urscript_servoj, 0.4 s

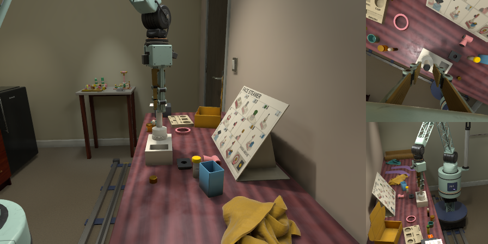R joints 38 24 109 0 48 -147, 566 -418 206, 0 0 -100, -94 -33 0, 43. Torso joints 21. Base. Camera -388 -441 423, 95 -8 -29, -8 -100 0
servoj([0.6609, 0.4123, 1.8944, -0.0036, 0.8345, -2.5655])
rq_move(192)
set_torso([0.021])
set_base([0.000, 0.000, 0.0000])

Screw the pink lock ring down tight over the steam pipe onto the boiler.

servoj([0.7057, 0.4962, 1.7487, -0.0020, 0.8954, -2.6190])
rq_move(134)
set_base([0.000, 0.000, -0.0001])
